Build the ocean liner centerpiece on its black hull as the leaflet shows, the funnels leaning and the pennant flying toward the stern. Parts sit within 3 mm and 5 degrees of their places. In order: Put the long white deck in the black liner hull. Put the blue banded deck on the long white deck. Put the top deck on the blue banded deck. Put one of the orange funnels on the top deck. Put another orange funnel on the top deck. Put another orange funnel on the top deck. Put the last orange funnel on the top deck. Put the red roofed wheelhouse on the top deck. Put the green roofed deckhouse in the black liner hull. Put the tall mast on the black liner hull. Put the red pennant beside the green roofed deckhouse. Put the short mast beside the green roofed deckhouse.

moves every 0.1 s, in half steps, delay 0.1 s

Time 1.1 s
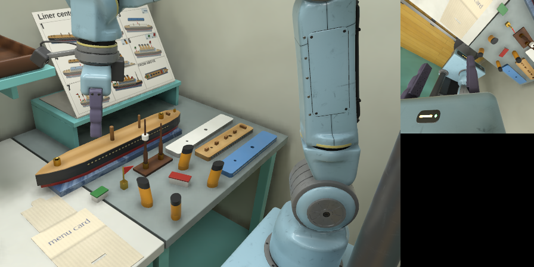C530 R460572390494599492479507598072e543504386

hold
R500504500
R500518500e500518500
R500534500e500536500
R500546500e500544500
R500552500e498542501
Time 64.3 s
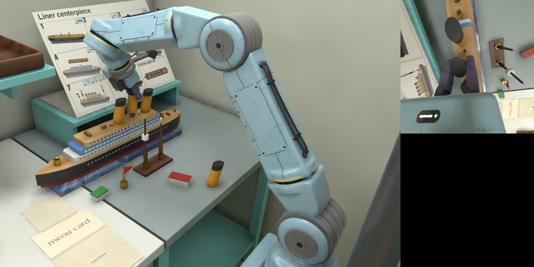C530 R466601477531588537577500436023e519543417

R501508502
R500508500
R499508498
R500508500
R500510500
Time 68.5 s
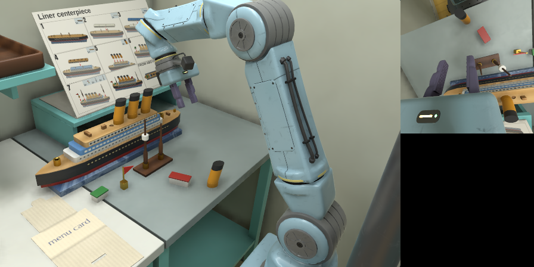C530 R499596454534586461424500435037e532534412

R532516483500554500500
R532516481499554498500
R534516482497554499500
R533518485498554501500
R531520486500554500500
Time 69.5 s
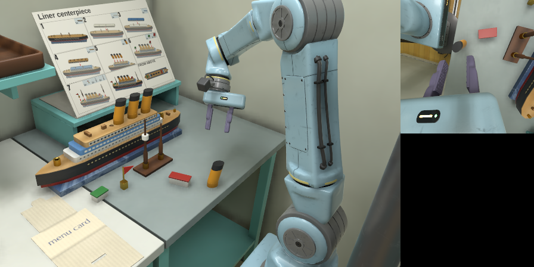C530 R516608446483584449405500532037e549528403

R524528490500554500500
R523530493498554501500
R523532493498554501500
R522534495500552500500
R518532496500548500500
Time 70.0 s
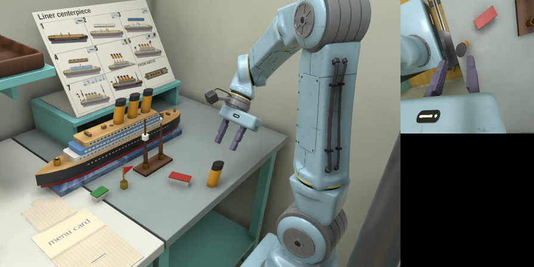C530 R522617443460584463433500574037e557526398

R510524499500536500500
R506514500500522500500
R502506499500510500500
R500502500
hold
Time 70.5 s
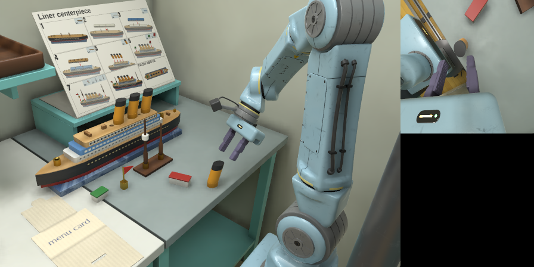C530 R524621443453584472449500586037e560525396

R500500500
hold
R497504499
R495508497
R492516494502500499500
R489522493
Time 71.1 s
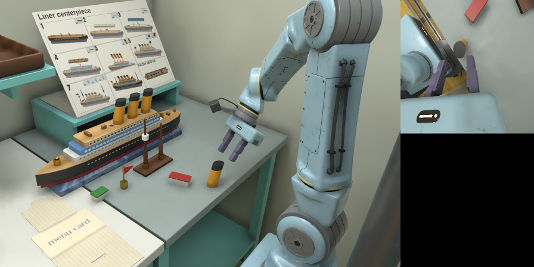C530 R523622443453584472449500586037e559525397

R485528492
R482532491
R484532489
R486528490
R491518490
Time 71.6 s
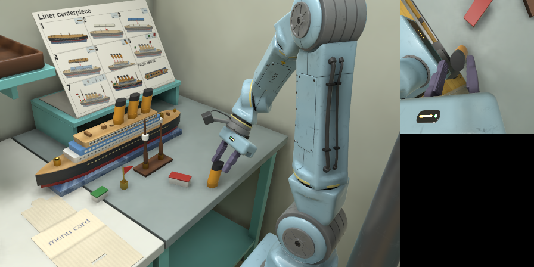C530 R519630440453584472449500586037e553527401

R495512491500500500463
hold
R499502498
hold
hold
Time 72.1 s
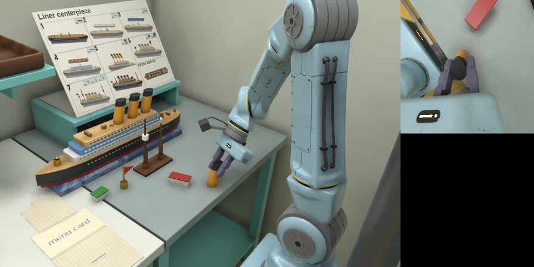C530 R518632439453584472449500586023e553527401

hold
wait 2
R500494500
R498484501
R492462502500498500500
R484442503500496500500
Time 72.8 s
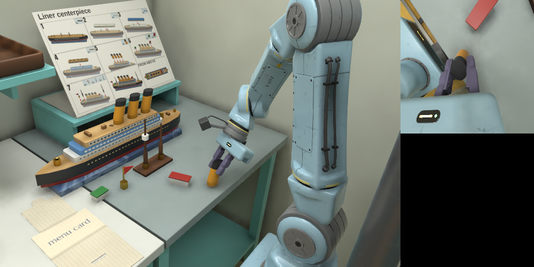C530 R518630439453584472449500586023e555526399

R475424506500494500500
R463416510500492500500
R453414511500490500500
R447418513501490502500
R440420516499490503500
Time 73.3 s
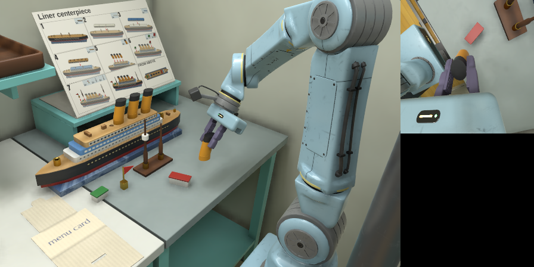C530 R508608441456584469443500582023e561525392

R434424517498490501500
R428432519500490500500
R425440520501492502500
R416448521501492502500
R411458523498490501500e428516530
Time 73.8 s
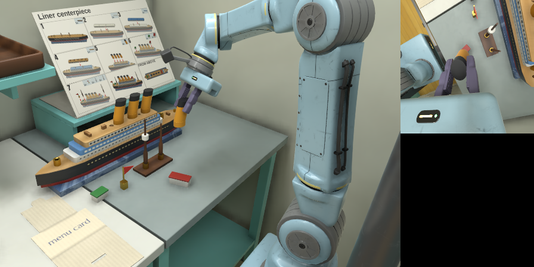C530 R490589446458584466436500577023e551526397

R408472526498490501500
R403486525500490500500
R404502527501490502500
R404516527501492502500
R408532528501492502500
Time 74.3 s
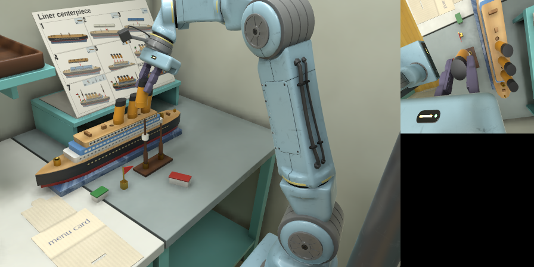C530 R465584453462584462429500571023e529534408

R415546524501492502500
R427558522498492501500
R439562518498492501500
R460550513501494502500
R479532507
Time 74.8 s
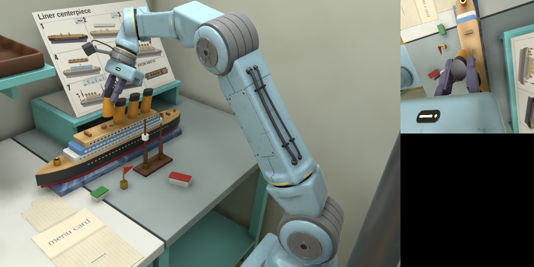C530 R445597459465584458424501565023e513546417

R492516502
hold
R500500500500498500500
hold
hold
